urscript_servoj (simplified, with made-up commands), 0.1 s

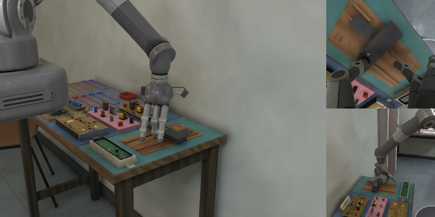R joints -47 68 -38 91 -107 -51 -48, 608 206 43, 0 3 -100, -75 -66 -2, 71, tips 0 -48 176, 30 124 157, 0 47 178, -30 125 157. Torso joints 894. Base. Camera -115 -719 521, 59 74 -33, 78 -62 1
servoj([-0.8261, 1.1918, -0.6711, 1.5805, -1.8605, -0.8867, -0.8317])
rq_move(136)
set_thumb([0.000, -0.048, 0.176])
set_index([0.030, 0.124, 0.157])
set_middle([0.000, 0.047, 0.178])
set_ring([-0.030, 0.125, 0.157])
set_torso([0.894])
set_base([0.000, 0.000, 0.0000])

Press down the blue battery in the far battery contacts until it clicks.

servoj([-0.8292, 1.1820, -0.6836, 1.5730, -1.8795, -0.9296, -0.7754])
rq_move(139)
set_thumb([0.000, -0.047, 0.171])
set_index([0.030, 0.124, 0.158])
set_middle([0.000, 0.043, 0.172])
set_ring([-0.030, 0.124, 0.158])
set_base([0.000, 0.000, 0.0004])
